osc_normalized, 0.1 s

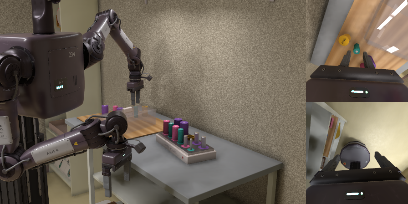R 369 -66 54, 0 0 -100, 0 -100 0, 110. L 9 754 96, 0 0 -100, -5 -100 0, 38. Base. Camera 917 -984 605, -40 88 -25, 91 42 0

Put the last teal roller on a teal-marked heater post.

[0.000, 0.000, 0.000, 0.000, 0.000, 0.000, -1.00, -0.002, 0.004, -0.049, 0.000, 0.000, 0.000, 0.31, 0.000, 0.000, 0.000]
